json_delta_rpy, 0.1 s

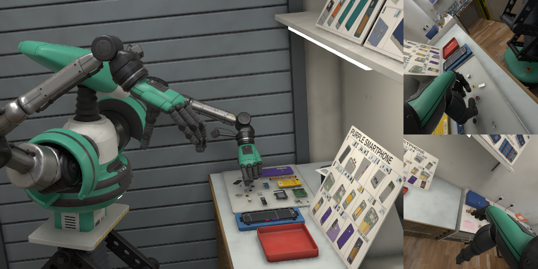R 415 -413 1301, 0 0 -100, 100 0 0, 96, tips 15 -12 123, 21 106 124, 4 106 125, -13 107 122, -28 104 102. L 367 467 881, 1 0 -100, -30 95 0, 6, tips 17 -32 106, 18 -62 108, 7 -43 75, -10 -41 66, -21 -39 59. Base. Camera 797 -1554 1650, -26 93 -27, 96 25 -9

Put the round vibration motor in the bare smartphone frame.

{"left": {"position": {"x": 0.0, "y": 0.0, "z": -2.6}}}
